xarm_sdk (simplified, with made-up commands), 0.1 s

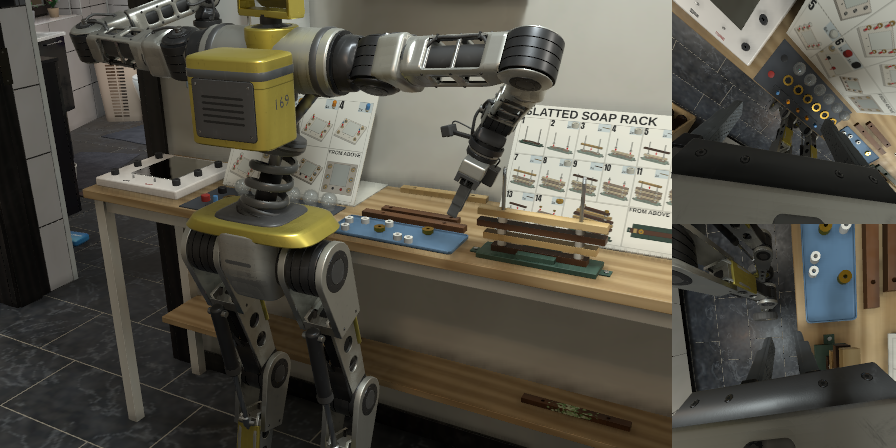R 196 -314 128, -5 39 -92, 99 12 0, 28. L 320 380 315, 0 0 -100, 48 -88 0, 110. Base. Camera -1189 -851 670, 80 47 -36, 50 -87 -4
right.set_servo_cartesian([196.0, -314.5, 128.2, -179.9, -23.1, 97.0])
right.set_gripper_position(215)
left.set_servo_cartesian([319.6, 380.3, 314.8, -179.9, 0.2, 28.6])
left.set_gripper_position(850)
base.move(0.0, 0.0, 0.0)

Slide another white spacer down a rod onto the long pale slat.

right.set_servo_cartesian([210.8, -272.6, 111.9, -179.8, -26.6, 99.4])
left.set_servo_cartesian([320.1, 380.1, 314.7, -179.9, 0.2, 28.6])
base.move(-0.1, 0.0, 0.0)
